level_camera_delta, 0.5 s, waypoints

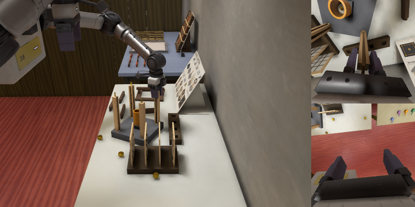R -240 211 809, 0 100 0, 7 0 -100, 94. L -4 641 1372, 0 100 0, 46 0 89, 30. Base. Camera 854, -1 45 89, 100 2 0

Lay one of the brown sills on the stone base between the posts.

L500480500500500500509
